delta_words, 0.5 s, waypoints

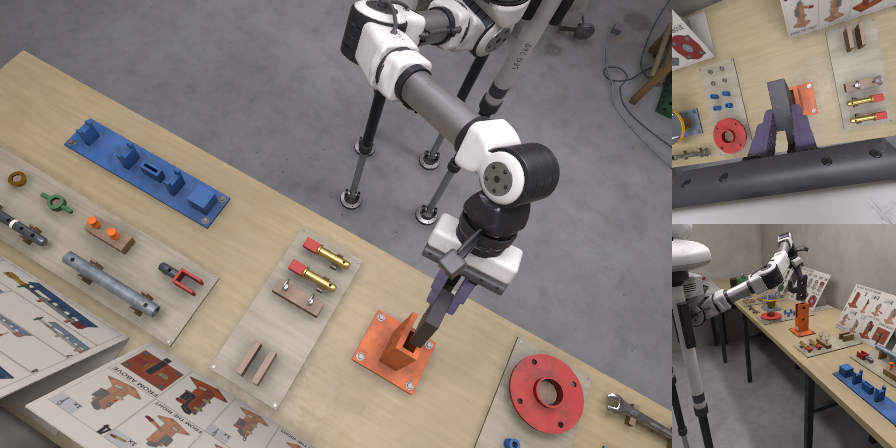R 206 633 166, -15 90 -40, -86 8 50, 20. Base. Camera 987, 7 91 40, 100 -8 0

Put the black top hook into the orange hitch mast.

R left 2 down 18 away 4 tipnear 1 close 20 B500500500
